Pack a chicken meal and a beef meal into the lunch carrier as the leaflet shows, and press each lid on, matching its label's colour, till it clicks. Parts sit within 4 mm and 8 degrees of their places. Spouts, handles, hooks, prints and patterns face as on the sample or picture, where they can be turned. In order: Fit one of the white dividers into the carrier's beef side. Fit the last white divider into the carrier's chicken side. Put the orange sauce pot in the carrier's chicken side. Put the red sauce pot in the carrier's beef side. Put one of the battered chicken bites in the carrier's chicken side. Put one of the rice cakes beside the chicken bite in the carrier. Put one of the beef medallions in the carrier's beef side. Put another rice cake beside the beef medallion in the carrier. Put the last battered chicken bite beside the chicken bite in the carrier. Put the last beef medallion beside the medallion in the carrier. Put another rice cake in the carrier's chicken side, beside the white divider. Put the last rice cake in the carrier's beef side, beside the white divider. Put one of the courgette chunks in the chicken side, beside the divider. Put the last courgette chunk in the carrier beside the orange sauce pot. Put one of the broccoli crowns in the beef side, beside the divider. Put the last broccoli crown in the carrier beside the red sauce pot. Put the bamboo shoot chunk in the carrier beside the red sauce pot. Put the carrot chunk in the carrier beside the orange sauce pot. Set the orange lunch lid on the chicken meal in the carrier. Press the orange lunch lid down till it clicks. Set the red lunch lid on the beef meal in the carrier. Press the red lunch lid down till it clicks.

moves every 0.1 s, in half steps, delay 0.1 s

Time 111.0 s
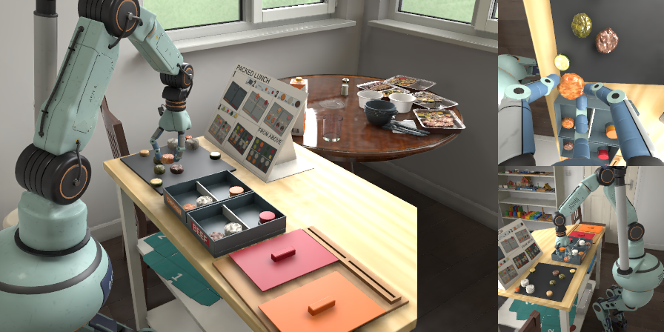C526 R444659585490599492599511505030t500455647i511506648m490507647e424541527

R538506393488542500500
R532514402490538501500
R525526428491532499500
R515532458491526499500
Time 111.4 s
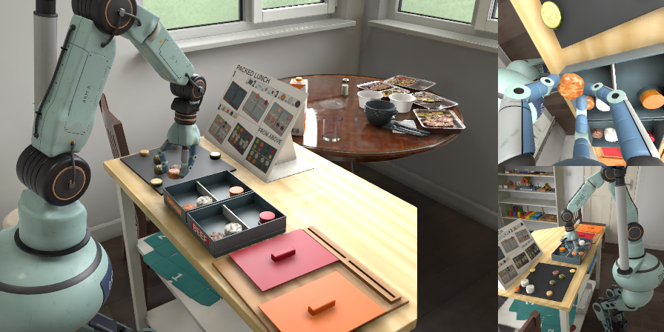C526 R451660561486598489595511472030t500455647i511506648m490507647e425538517

R507522481
R503508495498504499500
hold
hold
